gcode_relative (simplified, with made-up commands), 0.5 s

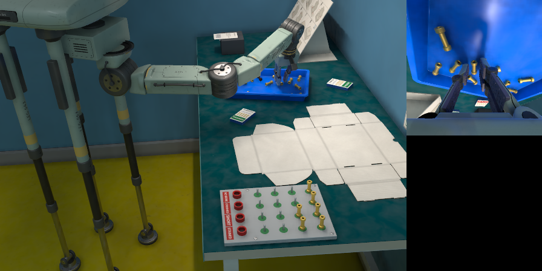R 670 477 35, -21 27 -94, -78 -62 0, 22. Base. Camera 1121 -1182 839, -38 76 -53, 91 41 -7

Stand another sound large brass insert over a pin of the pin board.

G91 G1 X0.1 Y0.1 Z-5.4 A0.0 B0.0 C0.0 S7.2
